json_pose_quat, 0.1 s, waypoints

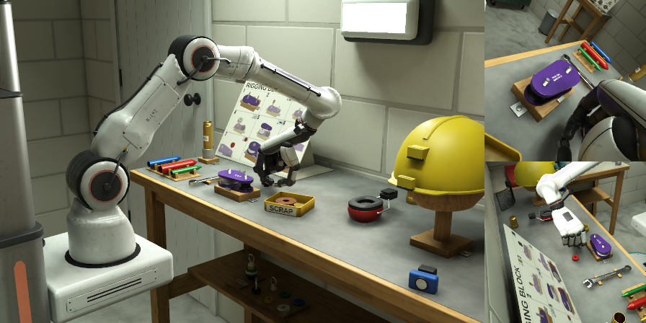R 629 -1 21, 0 0 -100, -25 97 0, 2, tips 24 50 154, 26 83 156, 9 64 89, -14 60 79, -31 60 72. Base. Camera -511 -1127 533, 64 72 -26, 74 -67 -1
{"arm": {"position": [0.629, -0.001, 0.021], "rotation": [0.000, -0.127, 0.992, 0.001], "gripper": 0.002, "thumb": [0.024, 0.050, 0.154], "index": [0.026, 0.083, 0.156], "middle": [0.009, 0.064, 0.089], "ring": [-0.014, 0.060, 0.079], "little": [-0.031, 0.060, 0.072]}, "base": [0.000, 0.000, 0.000]}

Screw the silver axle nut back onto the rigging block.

{"arm": {"position": [0.627, 0.001, 0.058], "rotation": [-0.001, -0.123, 0.992, 0.003], "gripper": 0.000, "thumb": [0.026, 0.062, 0.148], "index": [0.028, 0.073, 0.150], "middle": [0.009, 0.064, 0.088], "ring": [-0.014, 0.061, 0.079]}}
